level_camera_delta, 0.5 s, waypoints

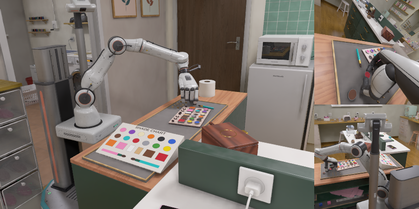R 195 520 1492, 0 100 0, 21 0 -98, 8, tips 25 45 153, 25 87 155, 9 61 99, -14 57 89, -30 56 79. Base. Camera 535, -1 33 95, 100 4 0

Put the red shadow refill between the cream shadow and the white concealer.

R499481404500504500492t501507498i501495498m500500492r500501493l500502494 B500500500
